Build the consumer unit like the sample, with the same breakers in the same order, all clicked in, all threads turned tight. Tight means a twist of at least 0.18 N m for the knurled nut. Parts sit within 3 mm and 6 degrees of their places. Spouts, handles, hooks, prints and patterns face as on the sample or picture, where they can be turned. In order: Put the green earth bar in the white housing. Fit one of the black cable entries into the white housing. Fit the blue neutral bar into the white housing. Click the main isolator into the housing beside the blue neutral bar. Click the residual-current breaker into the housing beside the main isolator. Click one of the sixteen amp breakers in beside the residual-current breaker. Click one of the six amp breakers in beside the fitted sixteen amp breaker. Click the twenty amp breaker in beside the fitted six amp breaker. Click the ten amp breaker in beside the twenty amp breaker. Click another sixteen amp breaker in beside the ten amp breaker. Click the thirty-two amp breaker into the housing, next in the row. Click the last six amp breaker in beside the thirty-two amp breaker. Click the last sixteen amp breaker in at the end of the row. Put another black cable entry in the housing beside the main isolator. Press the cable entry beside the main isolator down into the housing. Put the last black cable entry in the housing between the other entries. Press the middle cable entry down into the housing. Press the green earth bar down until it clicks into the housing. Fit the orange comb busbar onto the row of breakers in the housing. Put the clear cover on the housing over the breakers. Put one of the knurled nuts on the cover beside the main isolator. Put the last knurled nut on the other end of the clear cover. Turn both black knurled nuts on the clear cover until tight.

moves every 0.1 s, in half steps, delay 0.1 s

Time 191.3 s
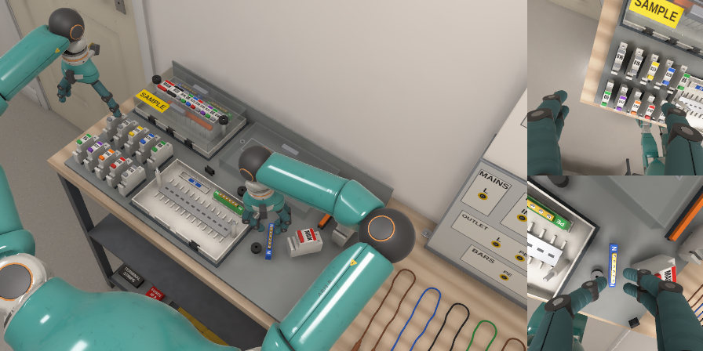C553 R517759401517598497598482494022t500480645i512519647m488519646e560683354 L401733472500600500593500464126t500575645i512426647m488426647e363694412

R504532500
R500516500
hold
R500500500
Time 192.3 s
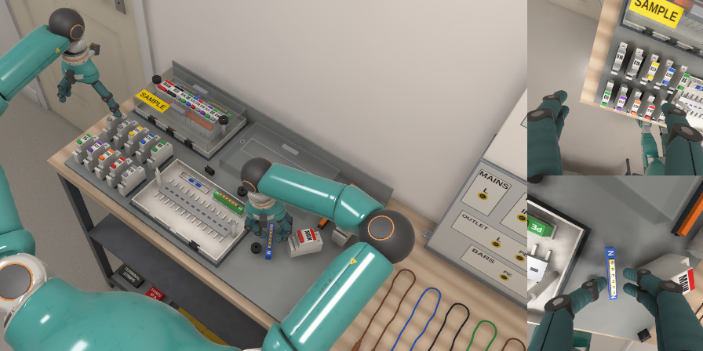C553 R517766401518598498598482491021t500480645i512519647m488519646e560686356 L401733472500600500593500464126t500575645i512426647m488426647e363694412

R500526500
R500518500
R500510500
hold
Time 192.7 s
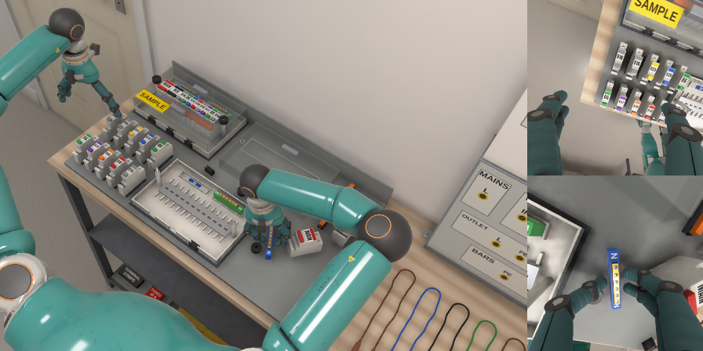C553 R517771401518598498598482491022t500480645i512519647m488519646e560689357 L401733473500600500593500464126t500575645i512426647m488426647e363694412

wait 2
Rt500504500i500495500m500496500
hold
Rt500504500i500495500
Rt500504500i500495500m500496500
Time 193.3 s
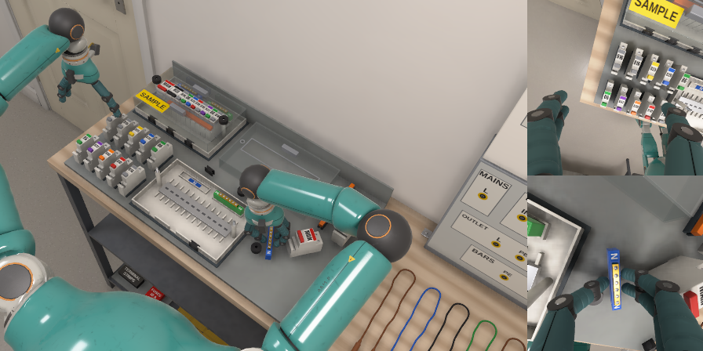C553 R517771401518598498598482491014t500484645i512515647m488515646e560689357 L401733473500600500593500464126t500575645i512426647m488426647e363694412

Rt500504500i500495500m500496500
Rt500499500i500500499
Rt500508497i500493497m500495498
Rt500524487i500481491m500483492
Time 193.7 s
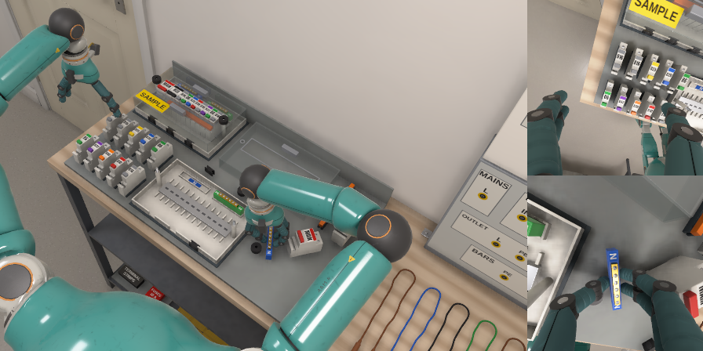C553 R517771401518598498598482491011t500485646i512513646m488513646e560689357 L401733473500600500593500464126t500575645i512426647m488426647e363694412

Rt500537475i500471484m500473485
Rt500539472i500468482m500470483
R500492500t500537473
R500480500e497484493
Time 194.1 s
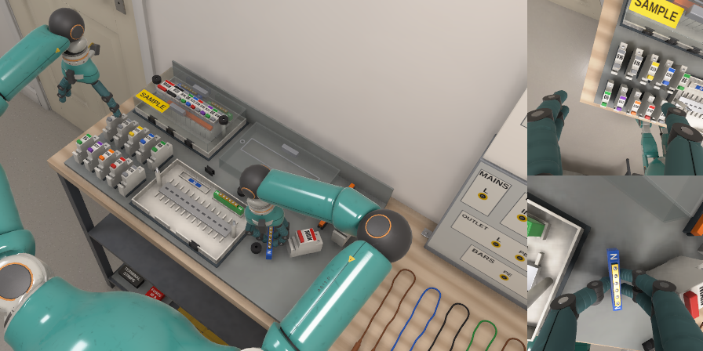C553 R517770401518598498598482491007t500488644i512512646m488512645e560688357 L401733473500600500593500464126t500575645i512426647m488426647e363694412

R498464503
R494450506t500536474m500470483
R479450518500492500500
R457462537499480502500
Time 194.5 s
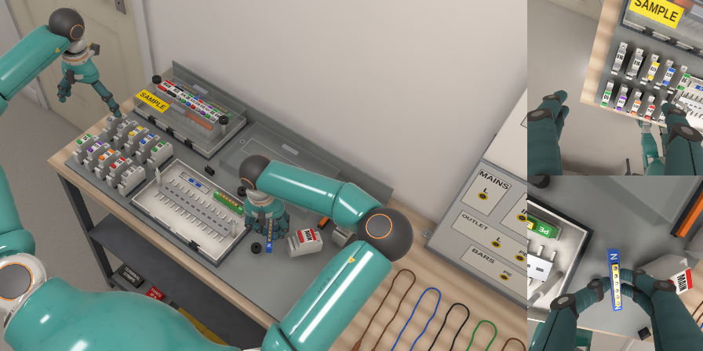C553 R515761403518598499598482493007t500488644i512512646m488512645e558684356 L401733472500600500593500464126t500575645i512426647m488426647e363694412

R438476555499466502500
R423488567499452502500e438506553
R415498573501442503500e428514556
R410504577501436503500e424522556
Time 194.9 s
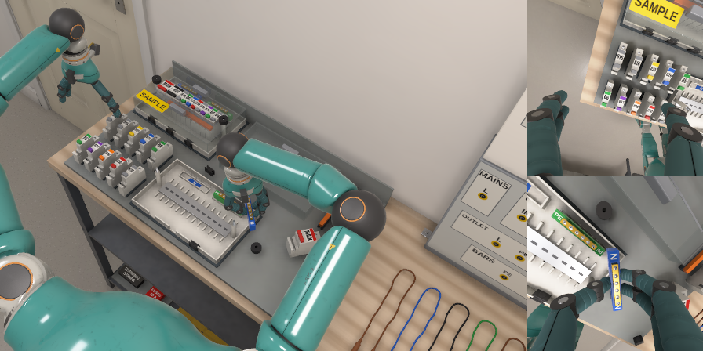C553 R499758417516599504595484527007t500488644i512512646m488512645e545685367 L401733473500600500593500464126t500575645i512426647m488426647e363694412

R410506580502434501500e420528553
R409504582503436499500e415530547
R413506575503442499500e416530538
R423510567503450499500
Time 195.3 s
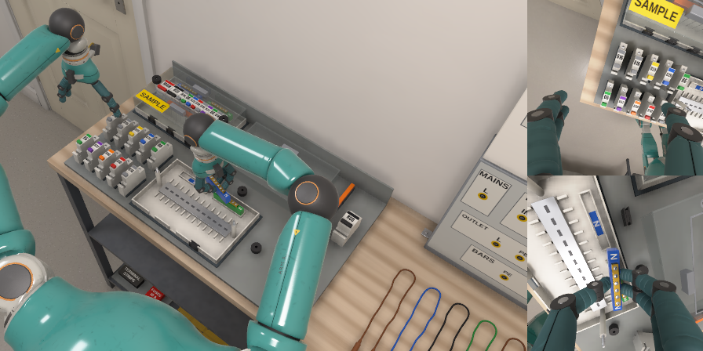C553 R479759435512599510572484567007t500488644i512512646m488512645e526692378 L401734473500600500593500464126t500575645i512426647m488426647e363694412

R437514557503464499500
R453522543503480499500
R471526527503492499500
R488526511
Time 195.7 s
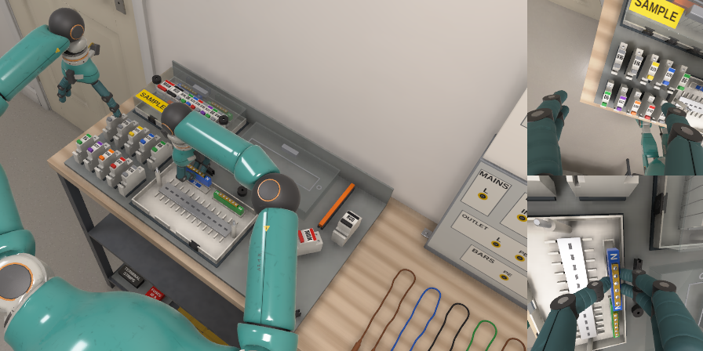C553 R468763444511599513559483579007t500488644i512512646m488512645e512699382 L401733473500600500593500464126t500575645i512426647m488426647e363694412

R498518503
R500510500
hold
hold
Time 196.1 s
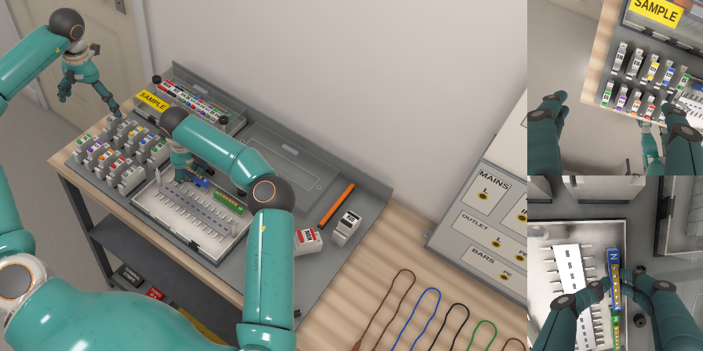C553 R468766445510598514559483579007t500488644i512512646m488512645e512701383 L401733473500600500593500464126t500575645i512426647m488426647e363694412

hold
hold
R500500500
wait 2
R500500500496502502500
R501502498495504504500
R499510497
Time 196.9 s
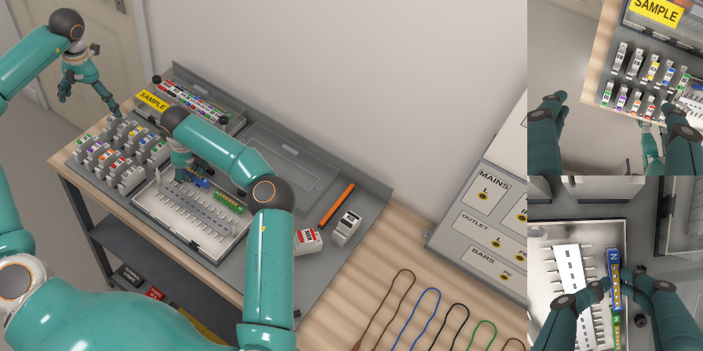C553 R468766445509599512560485578007t500488644i512512646m488512645e512702383 L401733473500600500593500464126t500575645i512426647m488426647e363694412

R500520500
R500526500
R500526500
R502524501t500536475i500468481m500469482
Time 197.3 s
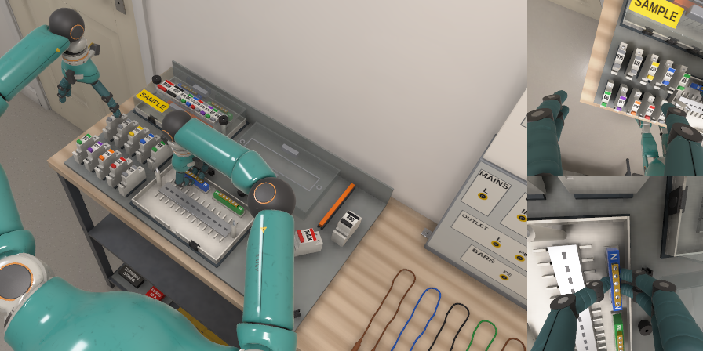C553 R468770444509599512561485578007t500488644i512512646m488512645e512704383 L401733472500600500593500464126t500575645i512426647m488426647e363694412

R502532501
R502532501t500536474i500468482m500470483e499512502
R502532501e498512503
Re496514502
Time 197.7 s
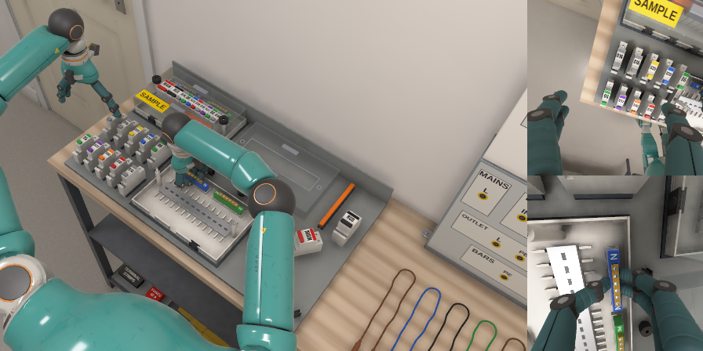C553 R468770445509599513561484578007t500488644i512511645m488512645e512703383 L401733472500600500593500464126t500575645i512426647m488426647e363694412

R502530501
R502520501
R502510501
R502504501
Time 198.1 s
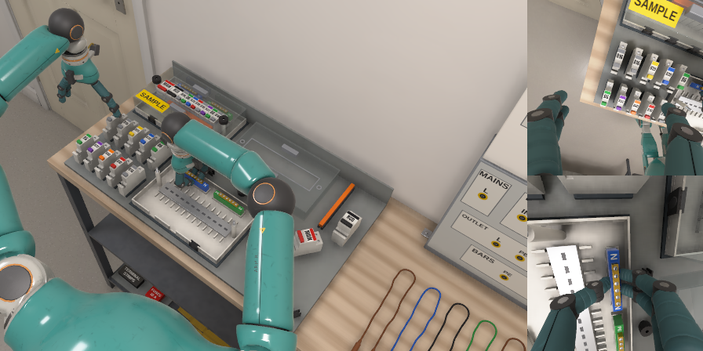C553 R468770444509599513561484578007t500488644i512511646m488512645e512703383 L401733472500600500593500464126t500575645i512426647m488426647e363695412

R500500500
R500498500
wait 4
R501498498
hold
hold
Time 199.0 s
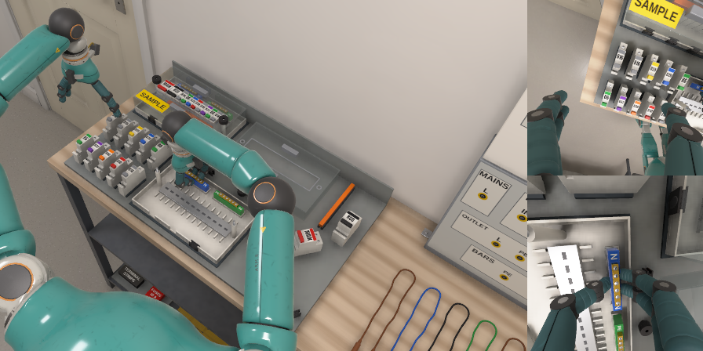C553 R468770444509599512561485578007t500488644i512512646m488512645e513703383 L401733473500600500593500464126t500575645i512426647m488426647e363695412

Rt500529482i500475487m500477488
R500500500t500511495i500491497m500492497
R498498499t500499500i500501500m500501500
R498494496t500498500i500502500m500502500
R498486496t500497500i500503500m500503500
R502476497t500496500i500503500m500503500
R515468488499502502500t500487501i500514500m500513500
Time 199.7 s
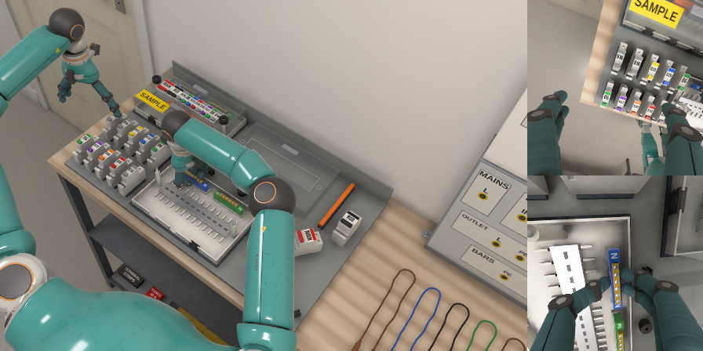C553 R467768444509599512561485578014t500484644i512515646m488516646e513701383 L401733473500600500593500464126t500575645i512426647m488426647e363695412

R534468477499504502500t500479501i500521500m500520501
R560470462499510502500t500479501i500522500m500521501e572462477
R580472449498518503500e593460467
R593474441496526507500t500493500e604466457
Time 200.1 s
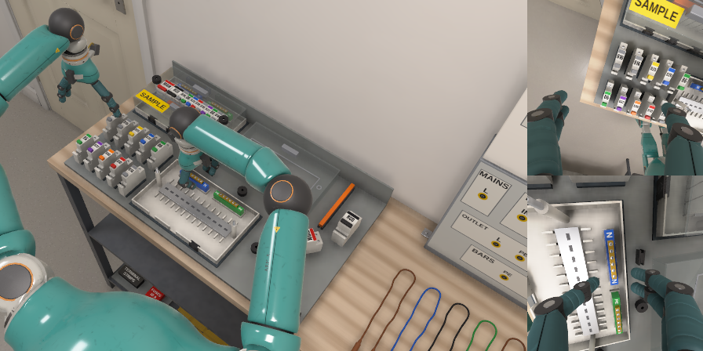C553 R477761438508599511565486575055t500463645i512536647m488535647e528694378 L401733473500600500593500464126t500575645i512426647m488426647e363694412

R598478437496530507500
R599478435494532506500
R598476437494532506500t500499500
R598478437494532506500e586482429
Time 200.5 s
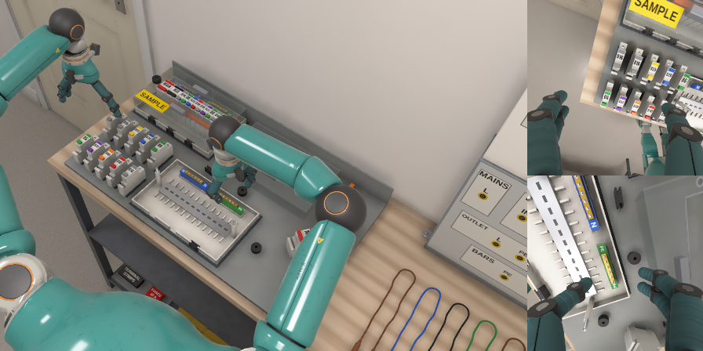C553 R499756423505600507581492558063t500459645i512540646m488540647e550689365 L401733473500600500593500464126t500575645i512426647m488426647e363694412

R599478435494532506500e579486425
R599478435494532506500e574490419
R598480437492530505500
R592482443493524503500
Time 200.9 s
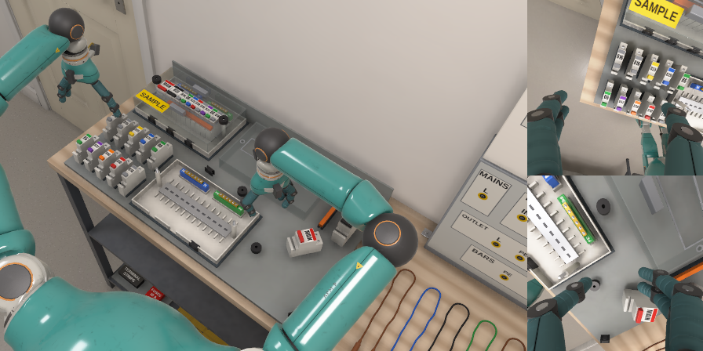C553 R520751409502600502593498537064t500459645i512540646m488540647e567687347 L401734473500600500593500464126t500575645i512426647m488426647e363694412

R583488449496518502500
R562502459497510501500
R542514472498504499500
R520522487
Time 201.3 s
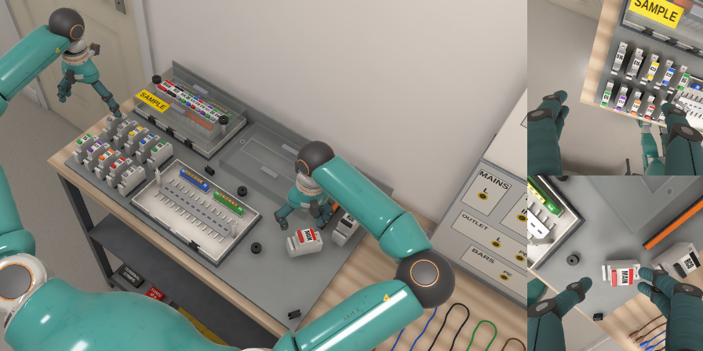C553 R536750398500600500597500526064t500459645i512540646m488540647e576690335 L401733472500600500593500464126t500575645i512426647m488426647e363694412

R507524497
R500514500
hold
hold
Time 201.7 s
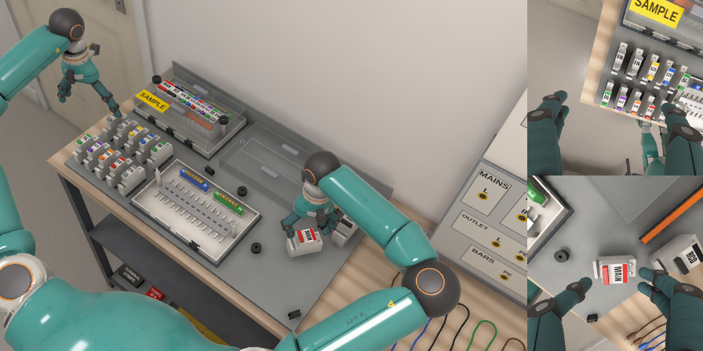C553 R538753397501600500597499526064t500459645i512540646m488540647e577691334 L401733473500600500593500464126t500575645i512426647m488426647e363694412

hold
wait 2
R501508503t500504500i500496500m500496500e499498502
R501516503t500505500i500495500m500495500e499498502
R499526502t500505500i500495500m500495500
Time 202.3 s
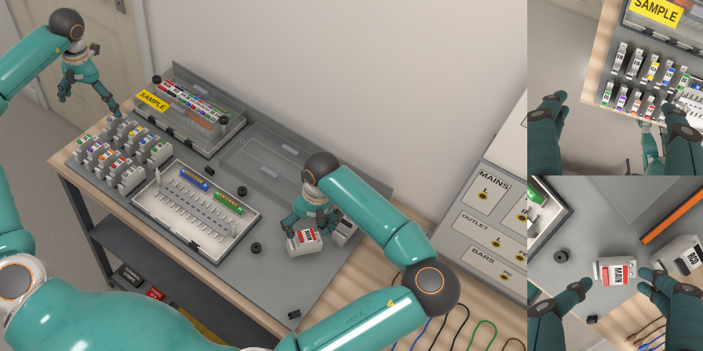C553 R538755398501600500597499526059t500462645i512538647m488537647e576690335 L401733473500600500593500464126t500575645i512426647m488426647e363694412

R499534502t500505500i500495500m500495500
R500530500t500505500i500495500m500495500
R500522500502500501500t500505500i500495500m500494500
R500512500t500505500i500495500m500494500
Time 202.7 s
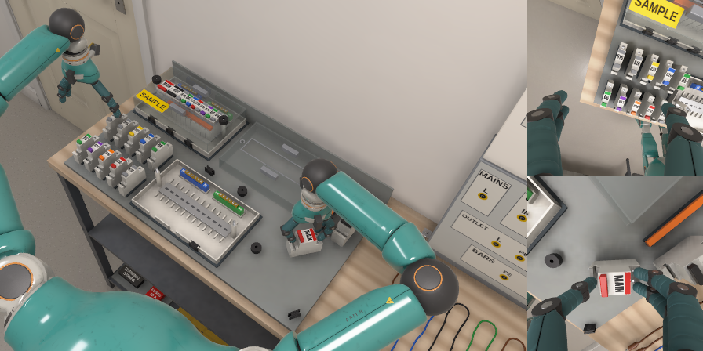C553 R538761398500600500597500526047t500467645i512532647m488531647e577693336 L401733473500600500593500464126t500575645i512426647m488426647e363694412

Rt500505500i500495500m500494500
Rt500505500i500495500m500494500
Rt500499500i500495500m500499499
Rt500516495i500488497m500487496
R500498500t500533486i500476492m500474491
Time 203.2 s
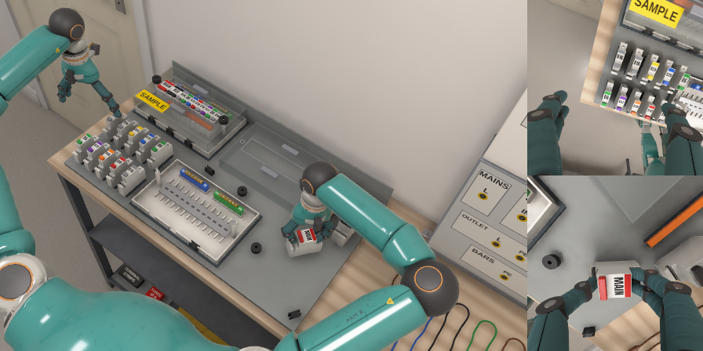C553 R538762398500600500597500526040t500470646i512527647m488527647e577693335 L401733473500600500593500464126t500575645i512426647m488426647e363694412

R500486500t500544476i500467486m500465485
R497470501
R490448505500498500500i500466486m500464485
R478434512500496500500
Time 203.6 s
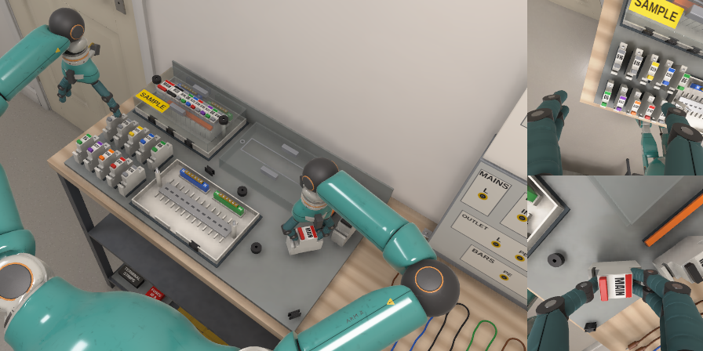C553 R537756398500600500596500526037t500473644i512527646m488527646e576691335 L401733473500600500593500464126t500575645i512426647m488426647e363694412

R459434519500492500500t500541478e472466525
R443444525498488499500
R423454534498482499500
R408464543500476500500
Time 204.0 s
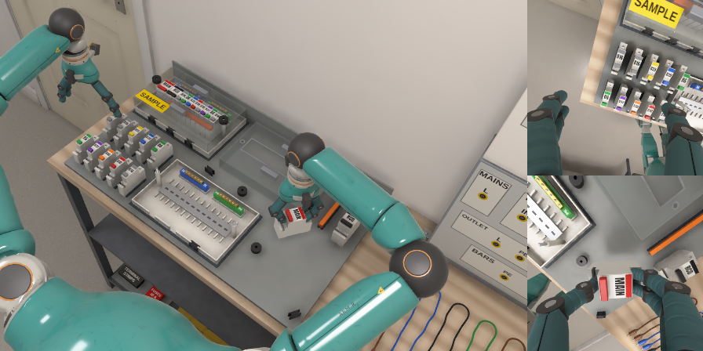C553 R525743404500600500594500535037t500473644i512527646m488527646e568685344 L401733472500600500593500464126t500575645i512426647m488426647e363694412

R396474547500474500500
R389484550500474500500e421486575
R385494552500472500500e412492574
R385500552502472501500e408500569
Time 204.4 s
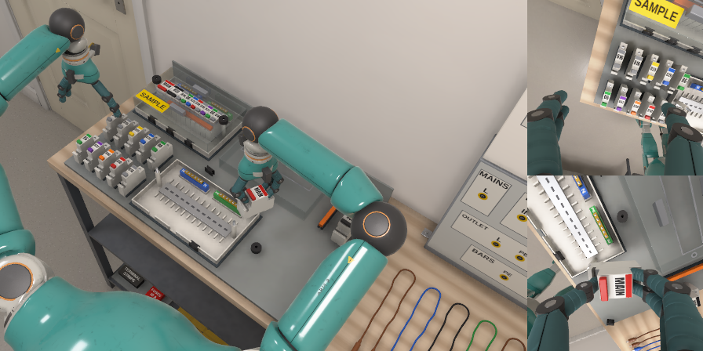C553 R501739415501600499584500554037t500473644i512527646m488527646e551682361 L401733473500600500593500464126t500575645i512426647m488426647e363694412

R387502553502472501500e404508564
R387502553502472501500e395512559
R386506551500474500500e391520551
R388510549500474500500e385524542
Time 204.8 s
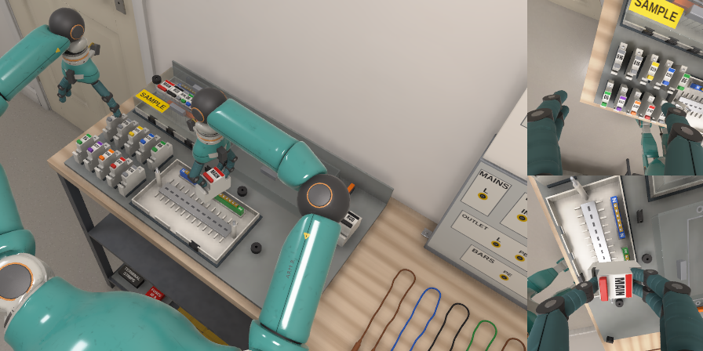C553 R475740427500600499571500570037t500473644i512527646m488527646e527685374 L401733473500600500593500464126t500575645i512426647m488426647e363694412

R395520549502478501500e386530533
R407532545502482501500e391538525
R431546534502488501500
R454554523503494499500
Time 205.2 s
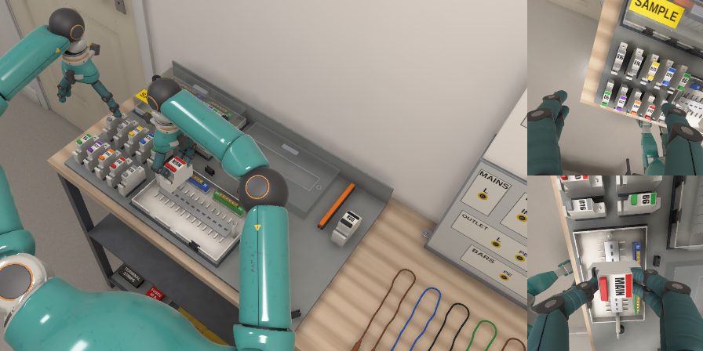C553 R455747436500600499560501580037t500473644i512527646m488527646e504693380 L401734473500600500593500464126t500575645i512426647m488426647e363694412

R481544511
R495530504
R500516500i500465485
R500508500
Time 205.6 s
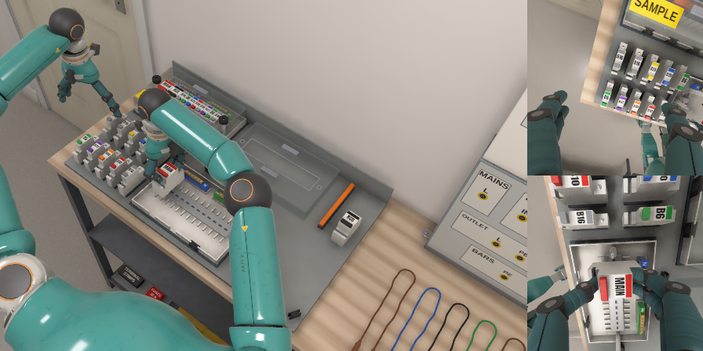C553 R452754437500600500560500580037t500473644i512527646m488527646e501698381 L401733473500600500593500464126t500575645i512426647m488426647e363694412

hold
hold
hold
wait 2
R499498497
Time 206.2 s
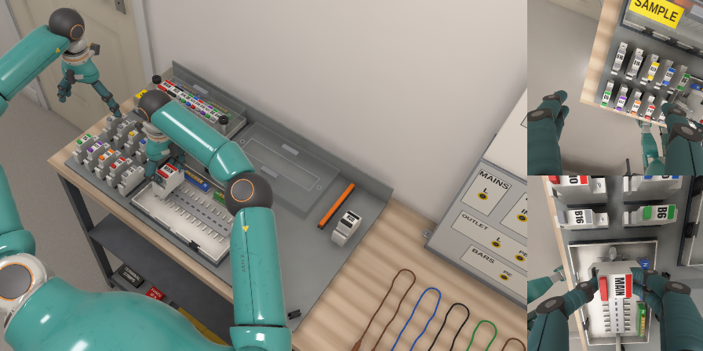C553 R452755437500600500560500580037t500473644i512527646m488527646e501698382 L401733473500600500593500464126t500575645i512426647m488426647e363694412

R499500494503500499500
R499506497
R500514500
R498520499
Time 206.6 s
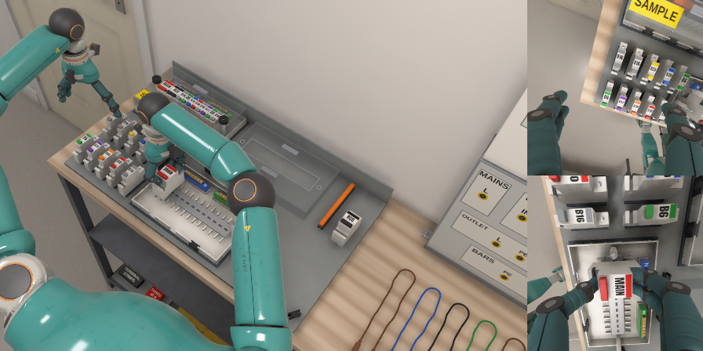C553 R452757437501600502560498580037t500473644i512527646m488527646e503698382 L401733473500600500593500464126t500575645i512426647m488426647e363694412

R498524499
R500524500
R500522500
R501524498
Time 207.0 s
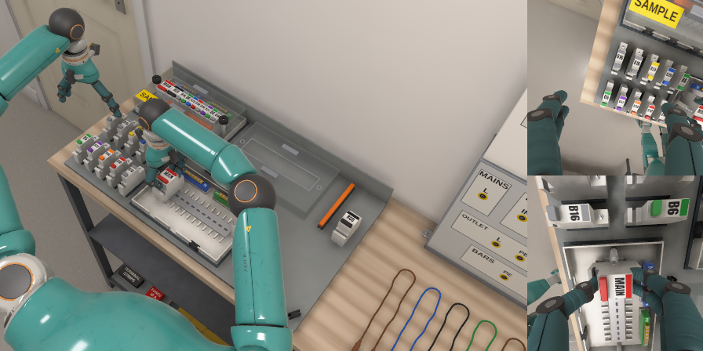C553 R452760437500600502560498580037t500473644i512527646m488527646e503700382 L401733472500600500593500464126t500575645i512426647m488426647e363694412

R501530498
R502530501
hold
hold
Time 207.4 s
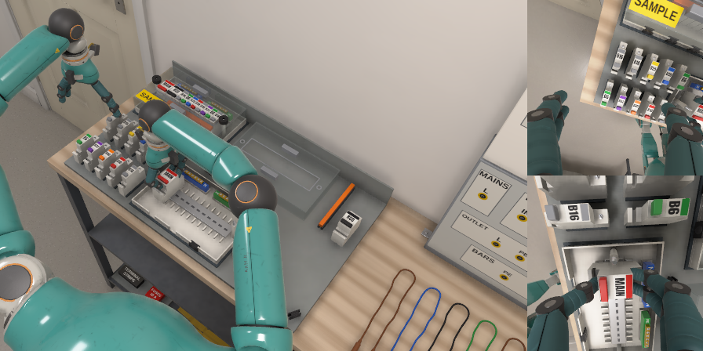C553 R452761437500600503560498580037t500473644i512527646m488527646e503700382 L401733472500600500593500464126t500575645i512426647m488426647e363694412

hold
R501518498
R501508498e499494497
R500502500e497496498
R500498500e499498497
hold
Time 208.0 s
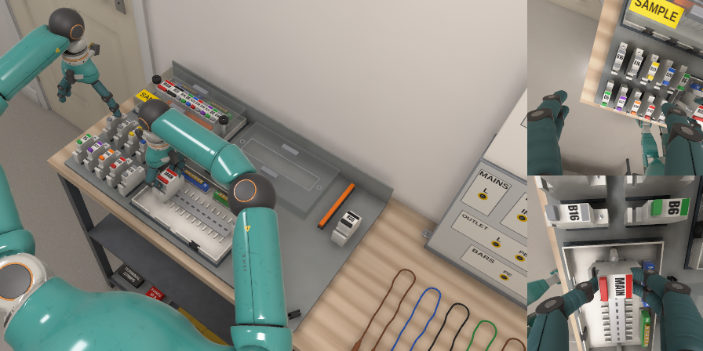C553 R452761437501600502560498580037t500473644i512527646m488527646e503699382 L401734473500600500593500464126t500575645i512426647m488426647e363694412

R501498498
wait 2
R501500498t500523492i500482495m500481495
Rt500501500i500499500m500499500
Rt500499500i500501500m500501500
Rt500498500i500502500m500502500
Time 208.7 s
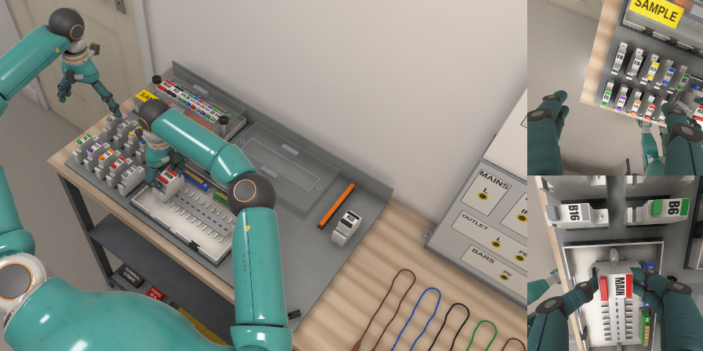C553 R452760437501600502560498580041t500471645i512529647m488529647e503699382 L401733473500600500593500464126t500575645i512426647m488426647e363694412

R503488499t500497500i500503500m500503500
R506472499t500492500i500508500m500508500
R522458495t500487501i500510500m500511500
R544452490t500491501m500508500
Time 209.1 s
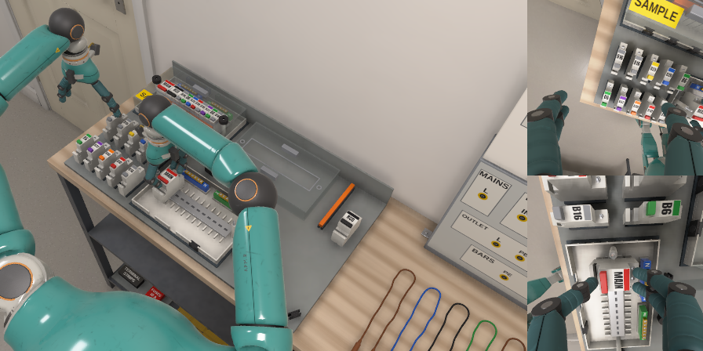C553 R454755436501600502560498580056t500463645i512536647m488536647e505696381 L401733473500600500593500464126t500575645i512426647m488426647e363694412

R573458483
R596468476e596468481
R610482473e607474471
R616490472e607484467
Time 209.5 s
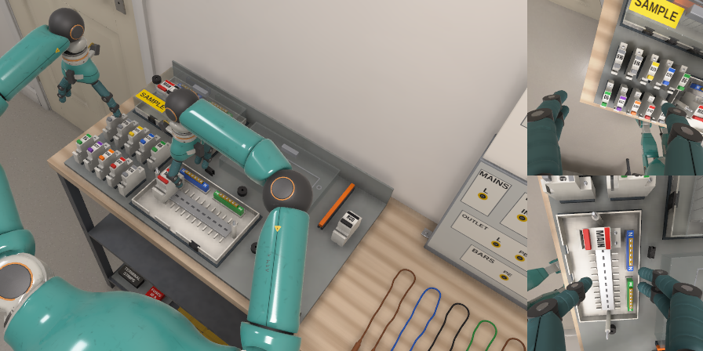C553 R474748432501600502560498580064t500459646i512540647m488540647e525690377 L401733473500600500593500464126t500575645i512426647m488426647e363694412

R618496472497502501500e604492460
R618498472e599496454
R618502472e592500450
R617500473
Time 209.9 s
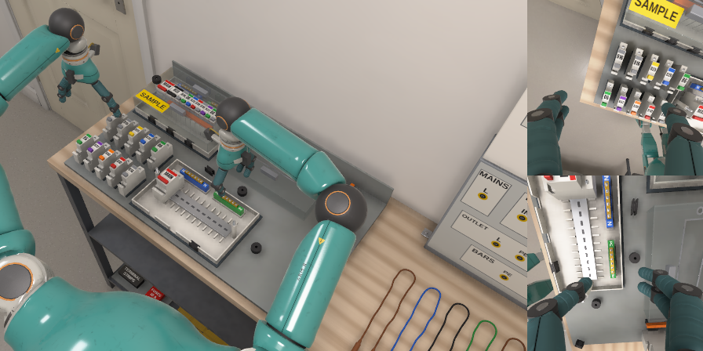C553 R500747425500600501560499580064t500459646i512540647m488540647e547688367 L401733473500600500593500464126t500575645i512426647m488426647e363694412

R616500472498502499500
R617498471
R618500472e565508440
R618498472e555504440
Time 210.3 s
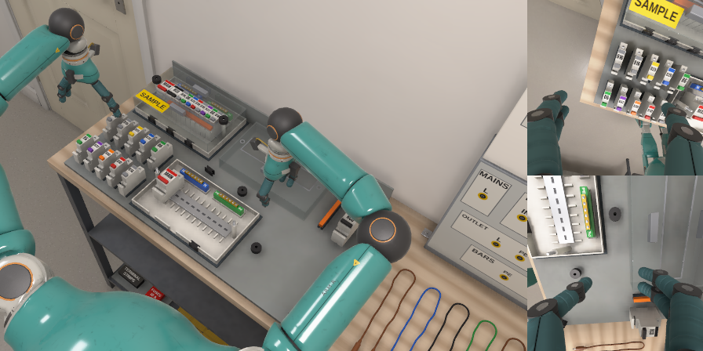C553 R526747419500600501561499579064t500459646i512540647m488540647e564690354 L401733473500600500593500464126t500575645i512426647m488426647e363694412

R618498472498502499500e550508442
R617500473e543510444
R613504473e536508447
R604506475
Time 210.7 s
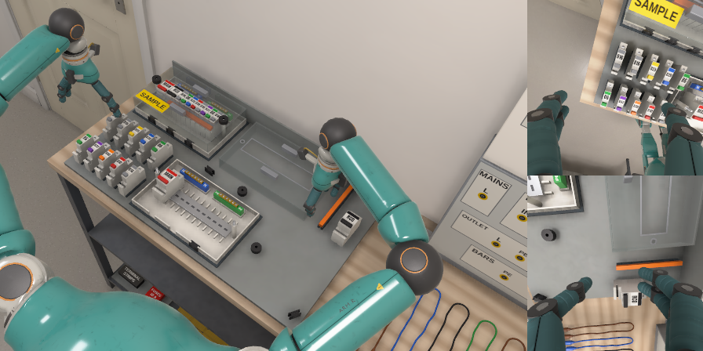C553 R552747412500600500562500579064t500459646i512540647m488540647e574692341 L401733473500600500593500464126t500575645i512426647m488426647e363694412

R581514481
R555522488
R527526496
R507526500
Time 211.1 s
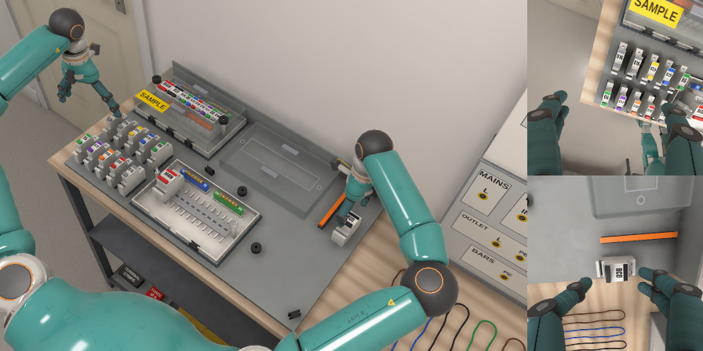C553 R565752409500600500562500579064t500459646i512540647m488540647e578696336 L401733473500600500593500464126t500575645i512426647m488426647e363694412

R500516500
hold
hold
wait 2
R497506501499502502500t500505500i500495500m500495500
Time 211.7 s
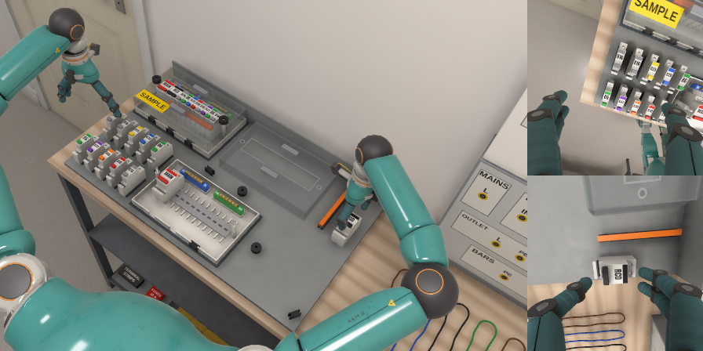C553 R565754409500600500562500579064t500459646i512540647m488540647e578696336 L401733473500600500593500464126t500575645i512426647m488426647e363694412

R497514501
R499526502t500505500i500495500m500495500
R500534500t500505500i500495500m500495500
R498530499t500505500i500495500m500495500
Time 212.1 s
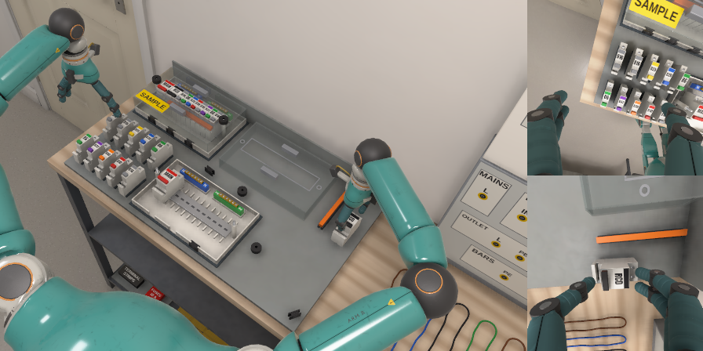C553 R565759409500600500562501578053t500465646i512535647m488534647e579698336 L401733473500600500593500464126t500575645i512426647m488426647e363694412

R500520500t500505500i500495500m500494500
R500510500t500505500i500495500m500494500
R500504500t500505500i500494500m500494500
Rt500506500i500494500m500499500
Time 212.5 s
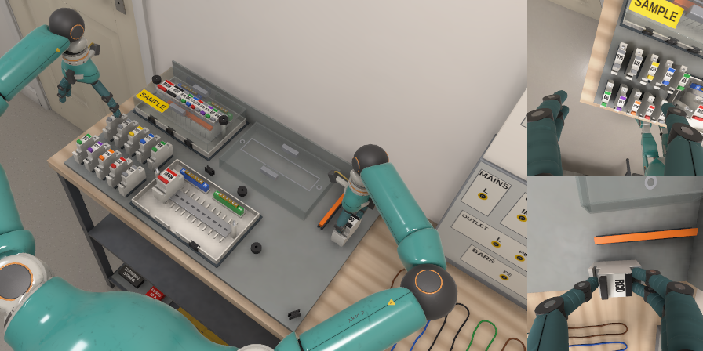C553 R565762409500600500563500578042t500470646i512529647m488529647e579699336 L401733473500600500593500464126t500575645i512426647m488426647e363694412

Rt500502499i500499499m500498499
Rt500518494i500487496m500486496
Rt500534485i500474491m500472490
R500488500t500543476i500465486m500464485
R497474501i500466486
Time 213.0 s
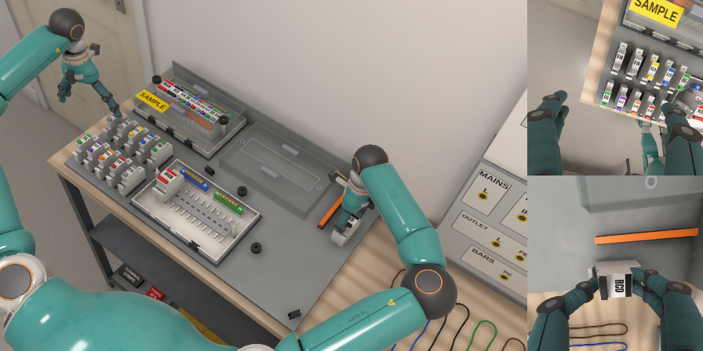C553 R565761409500600500563500578037t500473645i512527646m488527646e579699336 L401733473500600500593500464126t500575645i512426647m488426647e363694412

R482454505e491478503
R461442508e484472514
R431446515i500465486m500464485e477472525
R407458519
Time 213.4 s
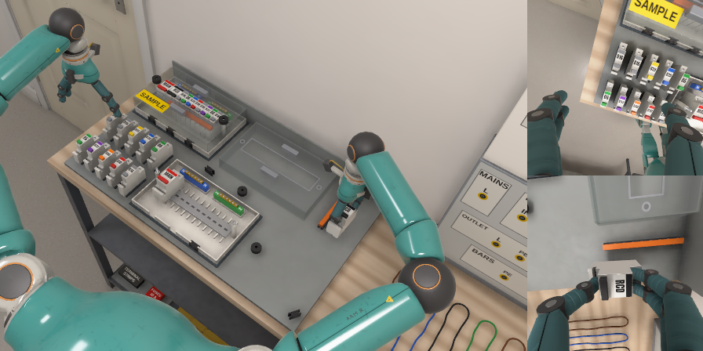C553 R556750411500600500563500578037t500473644i512527646m488527646e576694339 L401733472500600500593500464126t500575645i512426647m488426647e363694412

R392470520500498500500
R385478523
R385486523e451482557
R384488525e444480557
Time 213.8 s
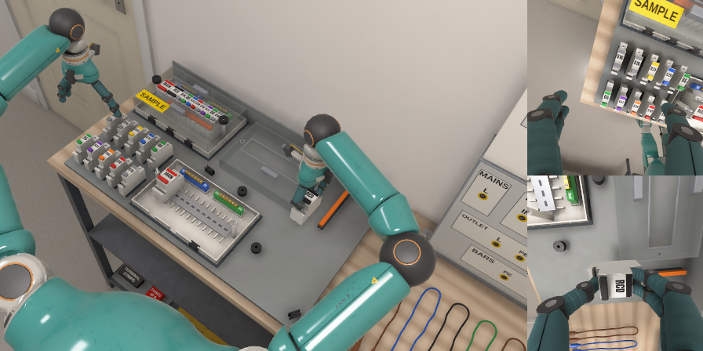C553 R531745416500600500562500579037t500473644i512527646m488527646e566690351 L401733473500600500593500464126t500575645i512426647m488426647e363694412

R382490524500498500500e440486556
R385490523e435486553
R385488523e428488553
R385488523e421490552
